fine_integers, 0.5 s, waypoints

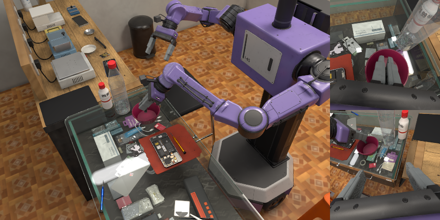R 425 -321 972, 67 32 -67, 43 -90 0, 94. L 592 -141 885, 58 -28 -77, -43 -90 0, 8. Camera 849 644 1693, -29 -63 -72, -88 47 -6
42524,-32091,97233,-26468,-6020,-11846,9400,59234,-14058,88506,27510,-6286,9979,778

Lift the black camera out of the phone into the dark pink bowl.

42440,-32600,97350,-26538,-5926,-11851,9400,59253,-15142,87402,27462,-6272,10001,44
